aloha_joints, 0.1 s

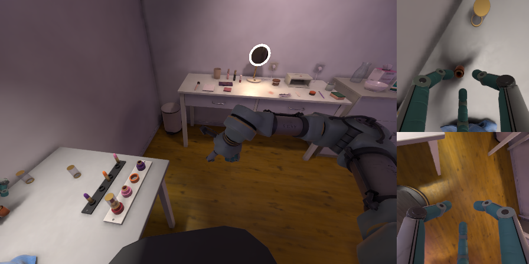R joints 84 41 -82 125 -149 108 -68, 490 -141 150, 39 7 -92, 43 -90 11, 49, tips 0 -33 146, 28 16 146, -28 17 146. L joints 66 77 -66 71 -130 99 -76, 442 654 81, 9 9 -99, 77 -63 1, 42, tips 0 29 147, 25 -14 146, -25 -15 147. Torso joints 321. Base. Camera 110 -9 586, 77 -10 -63, -13 -99 0
[1.147, 1.339, -1.159, 1.231, -2.270, 1.725, -1.334, 0.29, 0.000, 0.029, 0.147, 0.025, -0.014, 0.146, -0.025, -0.015, 0.147, 1.470, 0.709, -1.429, 2.187, -2.593, 1.890, -1.193, 0.34, 0.000, -0.033, 0.146, 0.028, 0.016, 0.146, -0.028, 0.017, 0.146, 0.321, 0.000, 0.000, 0.000]

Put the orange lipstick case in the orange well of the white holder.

[1.203, 1.253, -1.199, 0.983, -2.262, 1.827, -1.551, 0.30, 0.000, 0.029, 0.147, 0.025, -0.014, 0.146, -0.025, -0.015, 0.147, 1.469, 0.710, -1.428, 2.188, -2.593, 1.889, -1.193, 0.35, 0.000, -0.033, 0.146, 0.028, 0.016, 0.146, -0.029, 0.017, 0.146, 0.321, 0.000, 0.000, 0.000]
